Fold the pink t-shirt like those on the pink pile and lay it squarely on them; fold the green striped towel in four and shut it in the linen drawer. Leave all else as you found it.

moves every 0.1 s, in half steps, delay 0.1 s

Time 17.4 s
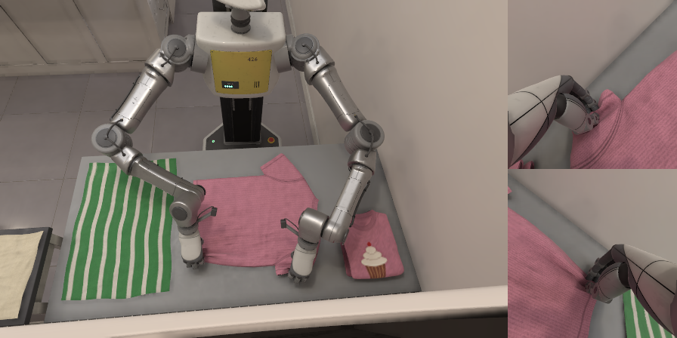C564 R458759291500600498507498400000t518547631i525562634m506563634r489561631e387702375 L541758280500600498517502598000t518453631i524438634m506439633r489438631e597694376

R499500505t501520491m500493498 L499498505t501481491i498514495
Rt501519491r500498500 L500500504t501482492m500504499r500502500
R499500503t502522489i498483493m499492497 Lt502478489i498516493m500505498
Rt502523489i498482493 Lt502477489i498518493m500506498
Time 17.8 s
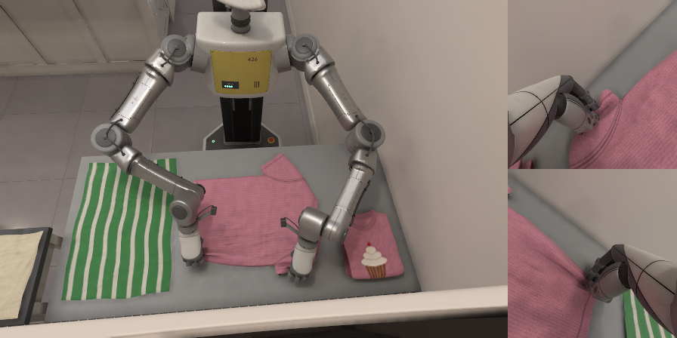C564 R458758292500600498507498400000t518548631i524562634m507562634r489560631e386702376 L541758280500600498518502598000t518452631i524438635m506440633r489440631e597694376

Rt502523489 Lt502476488m499507498r500501500
Rt502523488m500492497r500499500 Lt502476488
Rt502524488i496482493m500491497r500498500 Lt502476488i496518492m500508497r500502500
Rt502524488 Lt502476488m500507497
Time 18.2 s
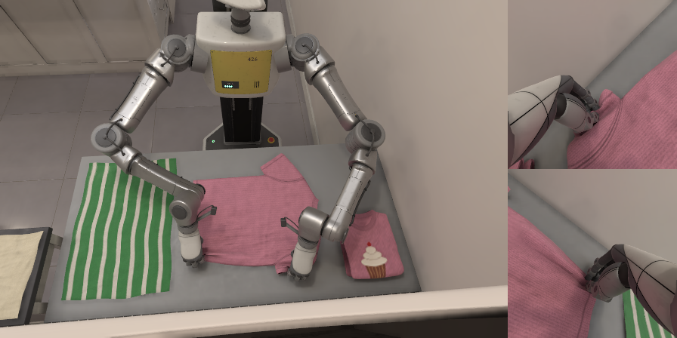C564 R458758292500600498507498400000t518548631i526561635m506561634r489558631e386702376 L541758281500600498518502598000t519451631i526439635m506441634r489442631e598694376

Rt502524487 Lt502476487i495519492
Rt503525487i495482492m499490496r499499500 Lt502475487
Rt503525487 Lt502475487
Rt503525487i495481492r500499500 Lt502475487
Rt503525487 Lt502475487i498521491r500501500
